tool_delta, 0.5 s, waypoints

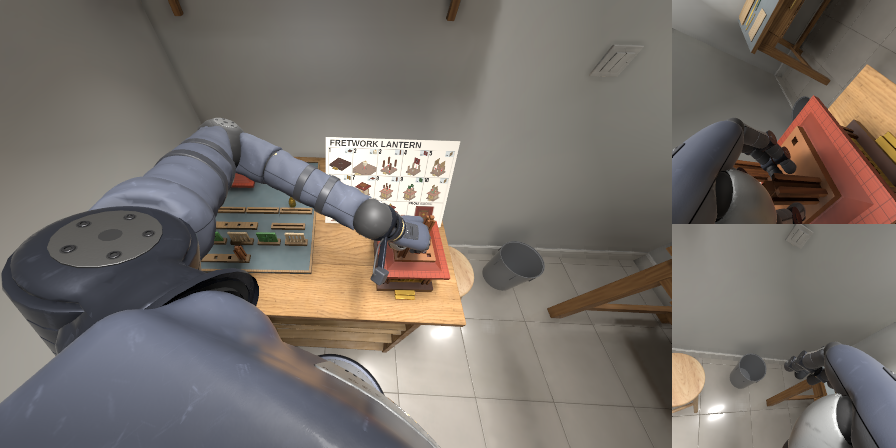R 513 236 154, 0 100 0, 57 0 82, 96, tips 15 -12 123, 21 106 124, 4 106 125, -13 107 122, -28 104 102. L 174 560 308, 3 94 33, -100 1 6, 27, tips 15 -26 124, 24 -69 125, 6 -68 125, -10 -42 59, -22 -41 53. Base. Head 35 56. Camera 767, 0 83 56, 100 0 0

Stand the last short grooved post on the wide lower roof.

R500500500t500500500 L478506446499500499507t500505501i500497501m500496501r500501506l500501506 B500500500 E499500
